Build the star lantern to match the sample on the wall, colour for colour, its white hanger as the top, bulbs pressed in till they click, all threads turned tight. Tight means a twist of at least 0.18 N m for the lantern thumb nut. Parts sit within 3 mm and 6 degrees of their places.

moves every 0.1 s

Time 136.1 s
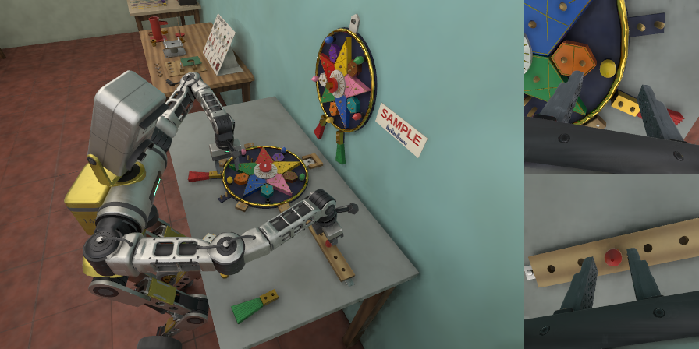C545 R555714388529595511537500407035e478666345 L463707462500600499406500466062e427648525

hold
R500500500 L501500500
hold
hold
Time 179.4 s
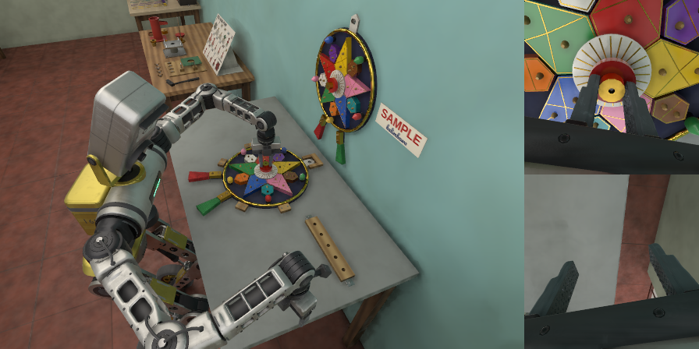C545 R518706327500600500563500422080e456665292 L501713477500600500600500501027e442657519

L500500500500560501500e500500500
L500500500500560501500
L500500500500559501500
L500500500500559501500e500500500
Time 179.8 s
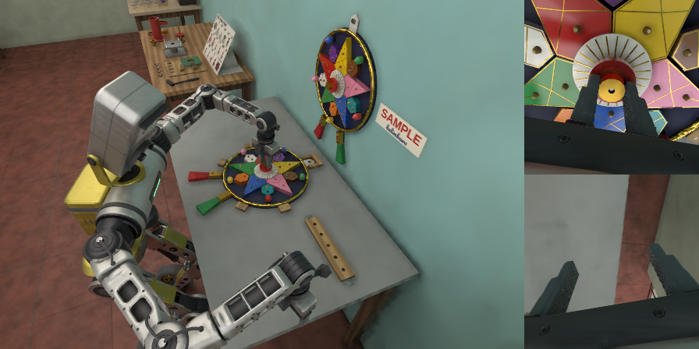C545 R518706327500600500563500422080e456665292 L501713477500600500564500423027e442658519

L500500500500560501500
L500500500500560501500
L500500500500559500500e500500500
L500500500500559500500
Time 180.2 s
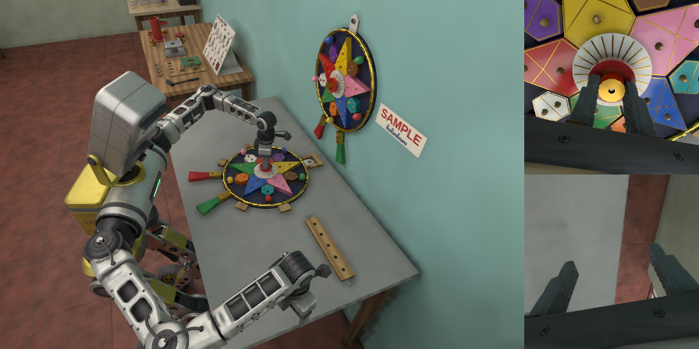C545 R518706327500600500563500422080e456665293 L501713477500600500480500402027e442658519

L500500500500560500500
L500500500500560500500
L500500500500560501500e500499500
L500500500500559501500
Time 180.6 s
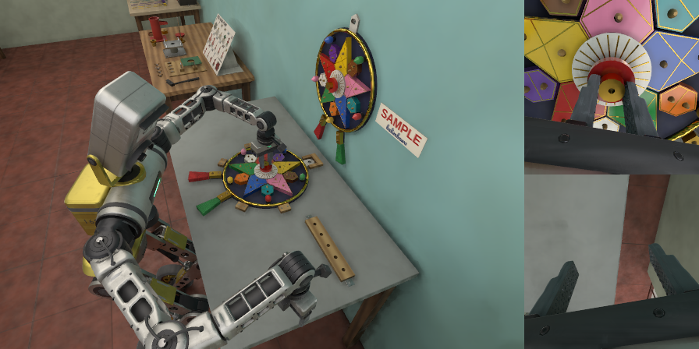C545 R518706327500600500563500422080e456665293 L501713477500600500411500455027e442659519

L500500500500559501500
L500500500500560500500
L500500500500560501500e500500500
L500500500500559501500
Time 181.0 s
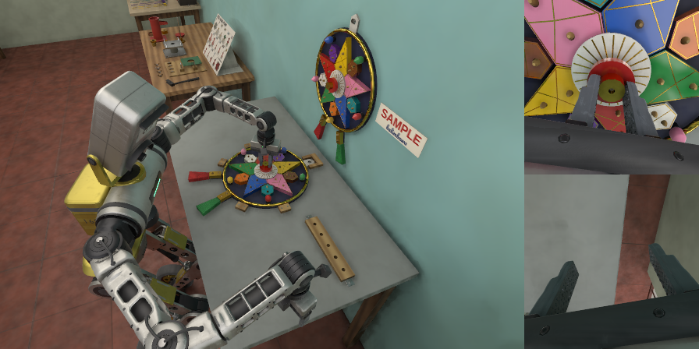C545 R518706327500600500563500422080e456665292 L501714477500600501409500541027e443660519

L500500500500559501500
L500500500500560501500e500500500
L500500500500560501500
L500500500500559501500
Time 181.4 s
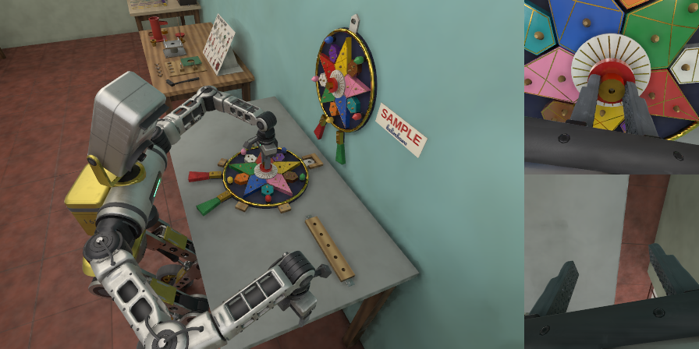C545 R518706327500600500563500422080e456665292 L501714477500600500475500597027e443660519

L500500500500555500500
L500500500500535500500e500499500
L500500500500513500500
hold
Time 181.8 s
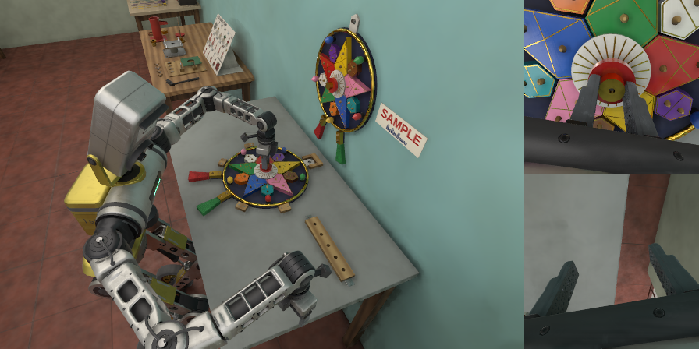C545 R518706327500600500563500422080e456665292 L501714477500600500527500596027e443660519

hold
L500501500499491500510
L500501500499480500500
L500500500500463500500
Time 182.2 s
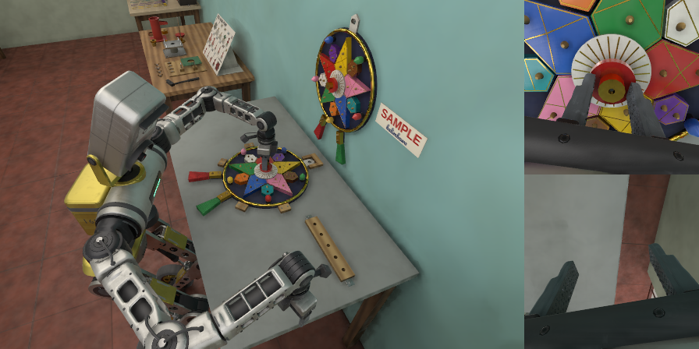C545 R518706327500600500563500422080e456665292 L501714477500600500514500599037e442660519

L500500500500449500500e501497499
L500500500500442500500
L500500500500440500500
L500500500500440501500
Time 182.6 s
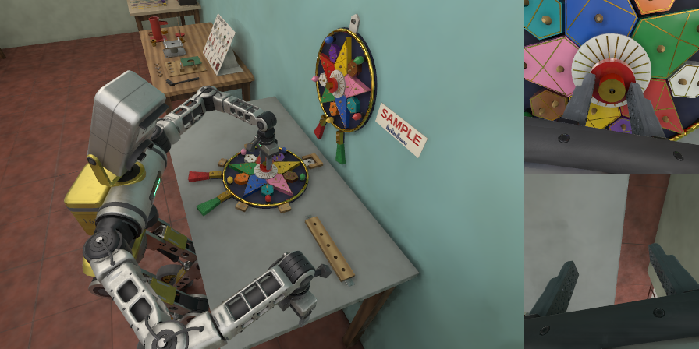C545 R518706327500600500563500422080e456665292 L501714477500600500436500577037e442660519

L500500500500441501500e501498499
L500500500500441500500
L500500500501441500500
L500500500500440500500e501497499
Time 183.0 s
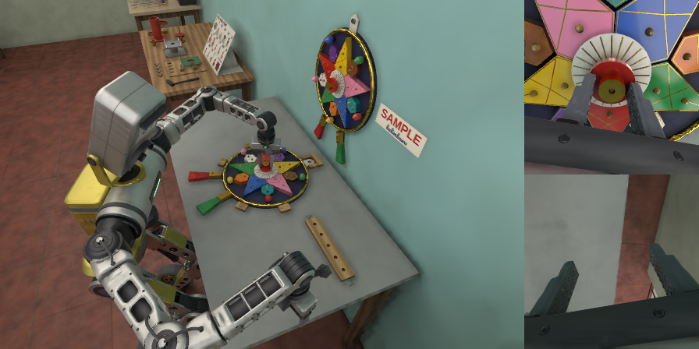C545 R518706327500600500563500422080e456665292 L501714477500600500400500499037e442660519

L500500500500440500500
L500500500500441500500
L500500500500441501500e501498499
L500500500500440501500
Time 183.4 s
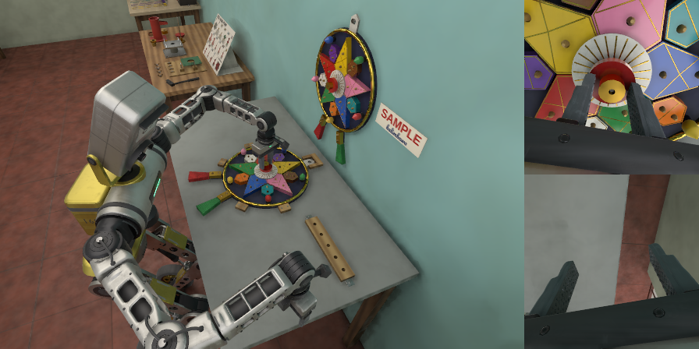C545 R518706327500600500563500422080e456665292 L501714477500600500438499422037e442659519

L500500500500440500500
L500500500501441500500e498497501
L500500500500441500500
L500500500500441500500
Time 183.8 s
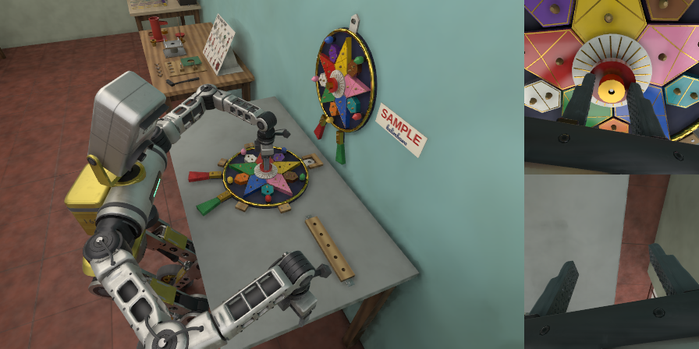C545 R518706327500600500563500422080e456665293 L501714477500600500522500402037e442658519

L500500500500440500500
L500500500500440500500e499496500
L500500500500441500500
L500499500500441500500
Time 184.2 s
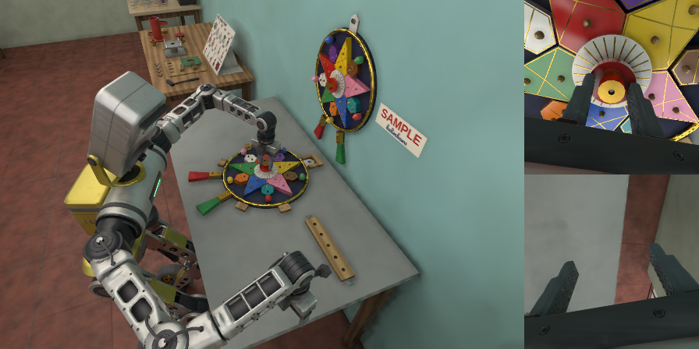C545 R518706327500600500563500422080e456665293 L501714477500600500590500456037e442657519

L500500500500441501500
L500500500500440500500e501497499
L500500499500444500500
L500500499500465500500
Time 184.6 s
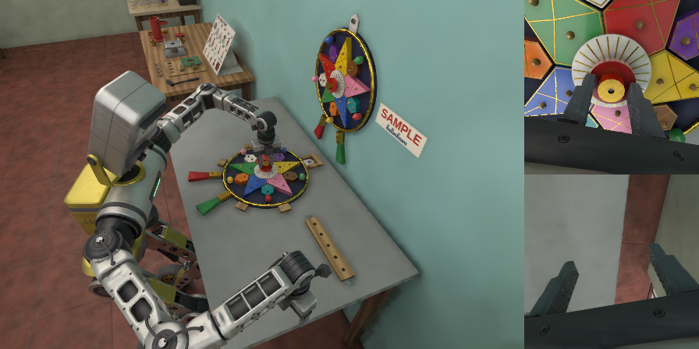C545 R518706327500600500563500422080e456665293 L501714477500600500591500541037e442657519

hold
hold
hold
L500500500500509500483
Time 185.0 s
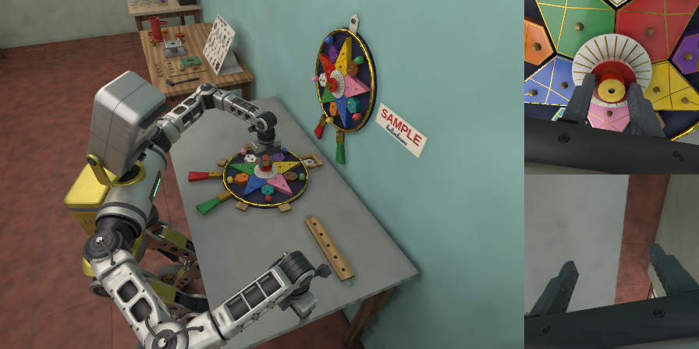C545 R518706327500600500563500422080e456665292 L501714477500600500587500550037e442657519

L500500500500520500500
L500500501500537500500
L500500501500551500500e500500500
L500500501500558500492
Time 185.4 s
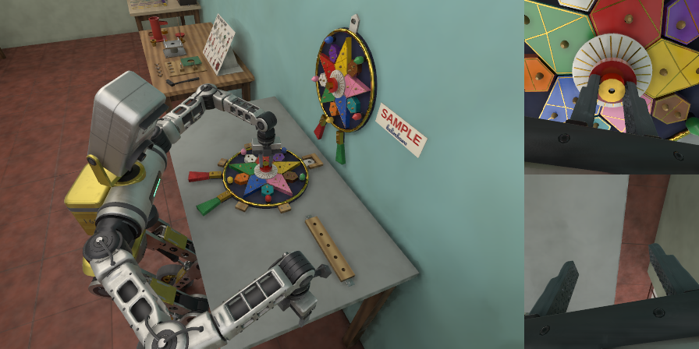C545 R518706327500600500563500422080e456665292 L501714477500600500600500501027e442657519

L500500501500559500500
L500500501500559500500e500501500
L501500501500560500500
L501500500500560500500
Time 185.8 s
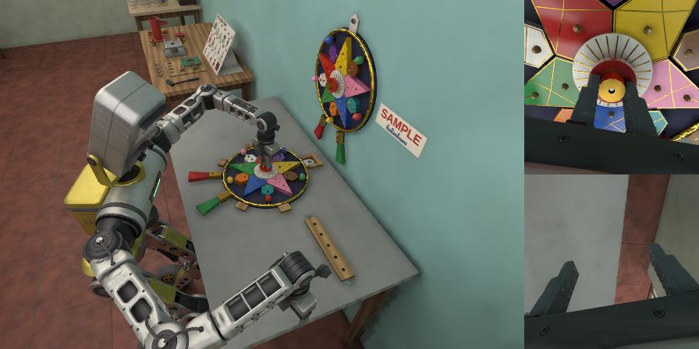C545 R518706327500600500563500422080e456665292 L501714477500600500563500423027e442658519

L501500500500559500500e500499500
L501500500500559500500
L501500500499560500500
L501500500499560500500
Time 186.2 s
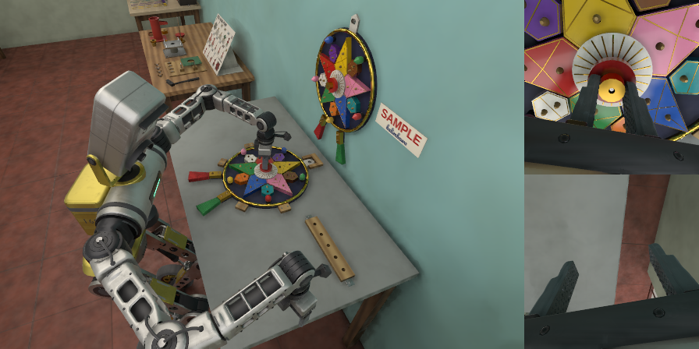C545 R518706327500600500563500422080e456665293 L501714477500600500480500402027e442659519

L501500500500560500500e500500500
L501500500500559500500
L501500499500559500500
L501500499500560500500e500500500
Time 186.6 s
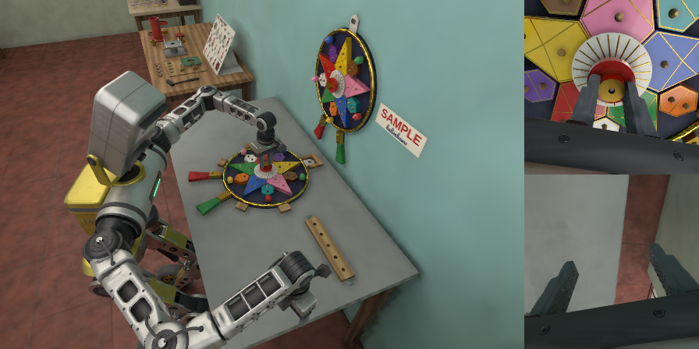C545 R518706327500600500563500422080e456665292 L501714477500600500411500454027e442659519

L501500499499560500500
L500500499499560500500
L500500499500560500500e500500500
L500500499500559500500
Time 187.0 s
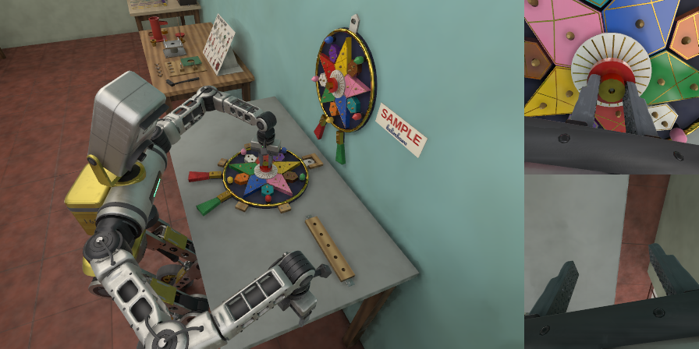C545 R518706327500600500563500422080e456665292 L501714477500600500409500541027e442660519

L500500499500559500500
L500500499500560500500
L500500499500560500500e500500500
L500500500500560500500
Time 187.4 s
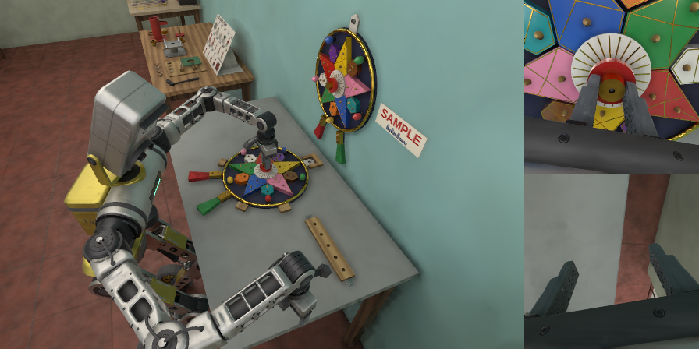C545 R518706327500600500563500422080e456665292 L501714477500600500475500597027e442660519

L499500500500555500500
L499500500500534500500
L500500500500513500500
hold
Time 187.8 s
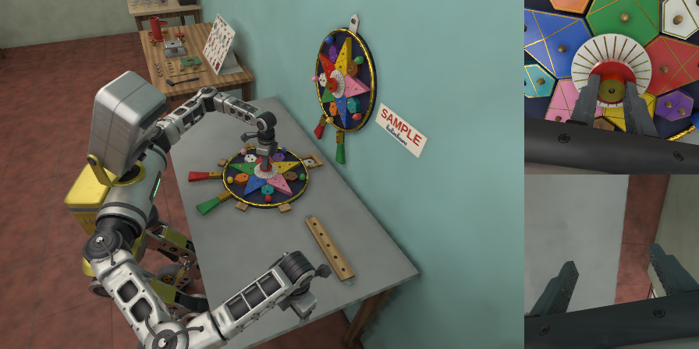C545 R518706327500600500563500422080e456665292 L501714477500600500527500596027e442661519

hold
L499499500500491501510e501497499
L499499500500480501500
L500500500500464500500
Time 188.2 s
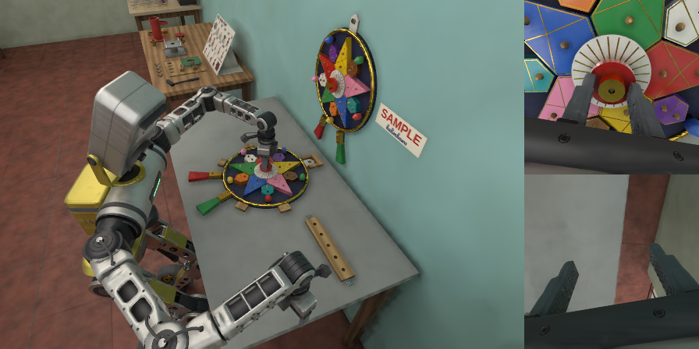C545 R518706327500600500563500422080e456665292 L501714477500600500514500599037e443660519

L500500500501450500500e500499500
L500500500501444500500
L500500500500444500500e501497499
L500500500500443500500
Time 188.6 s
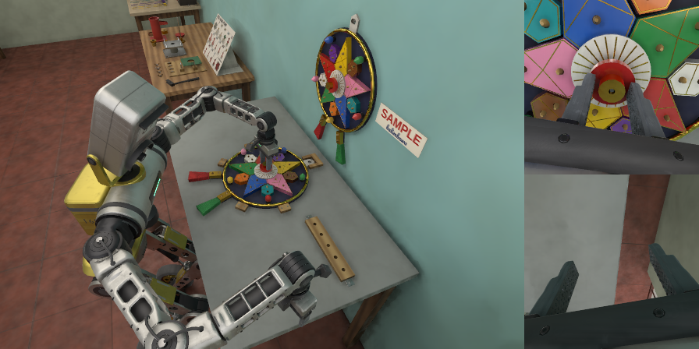C545 R518706327500600500563500422080e456665292 L501714477499600500440500580037e443660519

L500500500500443500500
L500500500500443500500
L500500500501443500500e499495500
L500500500501443500500
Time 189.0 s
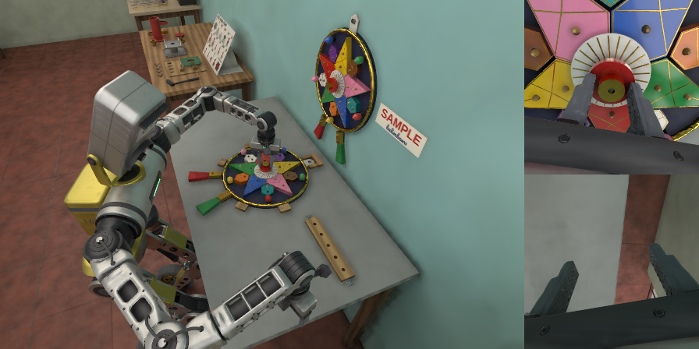C545 R518706327500600500563500422080e456665292 L501714477500600500400500506037e442659519

L501499500500443500500
L500500500500443500500
L500500500500444500500
L500500500500444500500e501497499
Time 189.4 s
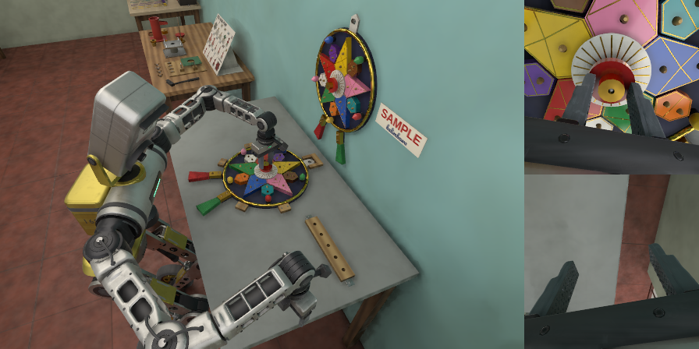C545 R518706327500600500563500422080e456665292 L501714477500600500429500429037e443659519

L500500500500443500500
L500500500501443500500
L500501500501443500500
L500500500500443500500e499497500
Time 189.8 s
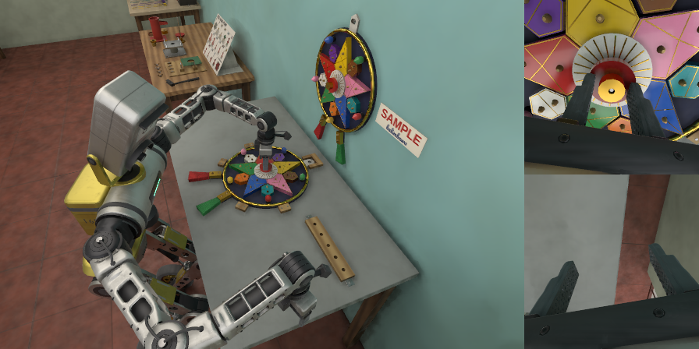C545 R518706327500600500563500422080e456665292 L501714477500600501507501400037e443659519

L500500500500443500500
L500500500500443500500
L500500500500443500500e498497501
L500500500500443500500
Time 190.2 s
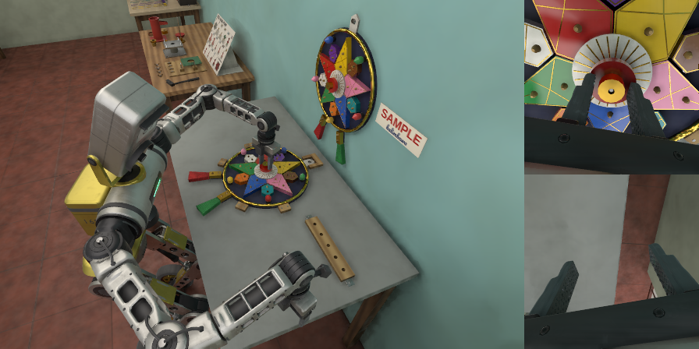C545 R518706327500600500563500422080e456665293 L501714477499600500580500440037e442657519

L500499500501444500500
L500500500501444500500
L500500500500447499500e499496500
L500500500500466500500
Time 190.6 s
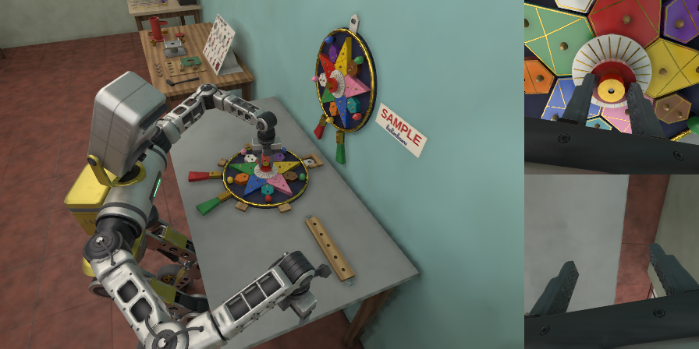C545 R518706327500600500563500422080e456665293 L501714477500600500598500518037e442657519

L500500500500488500500
hold
hold
L500500500500509500484
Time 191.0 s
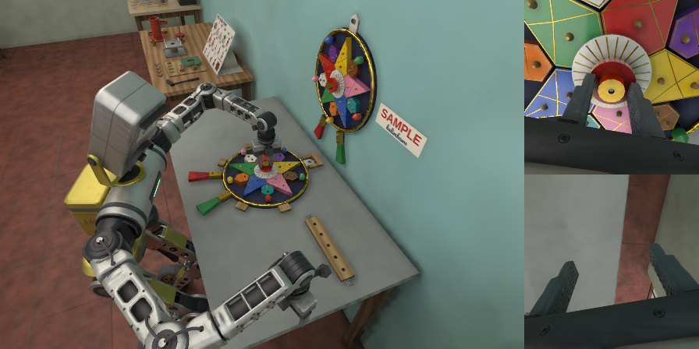C545 R518706327500600500563500422080e456665293 L501714477500600500596500529037e442656519

L500500500500520499500
L500500500500536499500
L500500500500550500500
L500500500500556500500
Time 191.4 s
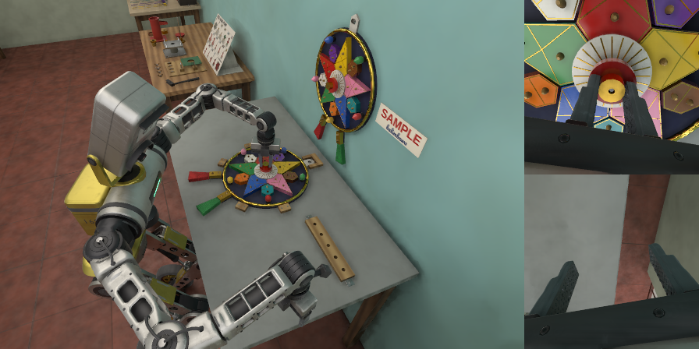C545 R518706327500600500563500422080e456665293 L501714477500600500598500479027e442657519

L500500500500557500492e500500500
L500500500500557500500
L500500500500557500500
L500500500500557500500
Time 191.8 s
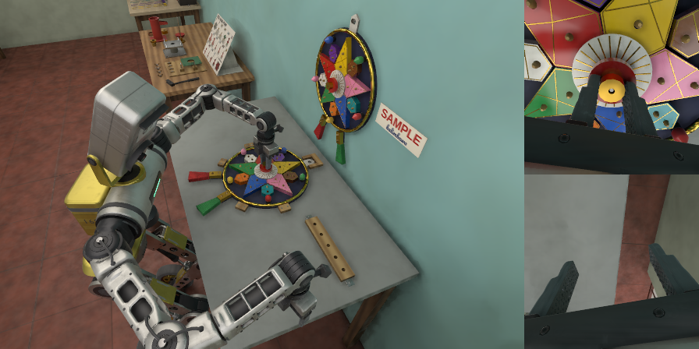C545 R518706327500600500563500422080e456665293 L501714477500600500548500412027e442658519

L500500500500557500500e500500500
L500500500500557500500
L500500500500557500500
L500500500500557500500e500501500
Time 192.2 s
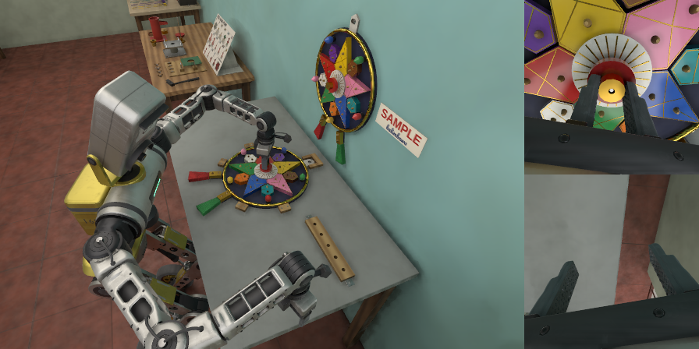C545 R518706327500600500563500422080e456665292 L501714477500600500465500406027e442659519

L500500500500558500500
L500500500500558500500
L500500500500554500500e500500500
L500500500500539500500
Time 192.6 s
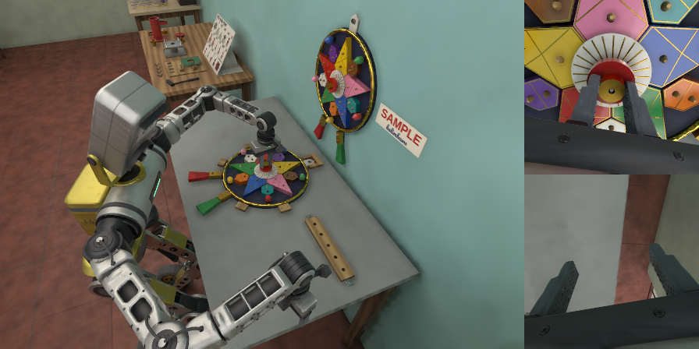C545 R518706327500600500563500422080e456665292 L501714477500600500407500464027e442659519

L500500500500523500500
L500500500500515500500
L500500500500513500500
L500500500500513500500
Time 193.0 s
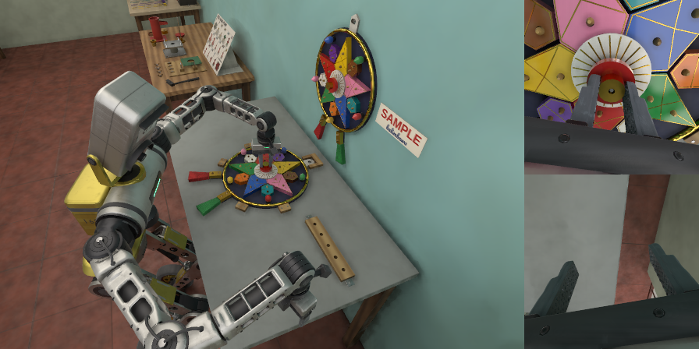C545 R518706327500600500563500422080e456665292 L501714477500600500400500491027e442659519

L500500500500513500500
L500500500500513500500
L500500500500513500500
L500500500500514500500
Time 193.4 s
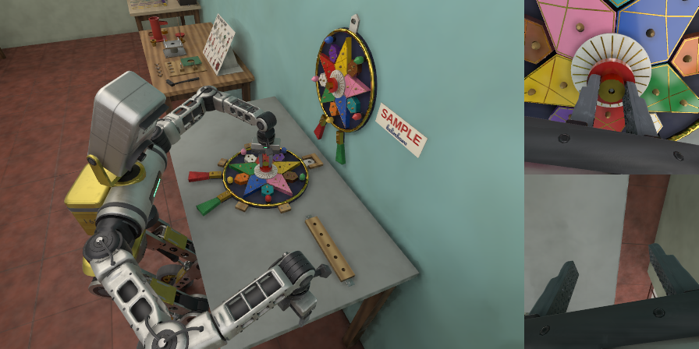C545 R518706327500600500563500422080e456665292 L501714477500600500401500510027e442660519

L500500500500514500500
L500500500500513500500e501497499
L500500500500515500500
L500500500500525500500
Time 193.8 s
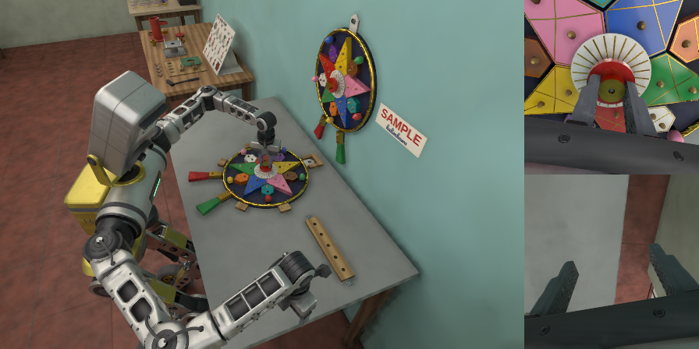C545 R518706327500600500563500422080e456665292 L501714477500600500405500530027e442659519

L500500500500533500500
L500500500500528500500
L500500500500519500500
L500500500500515500500
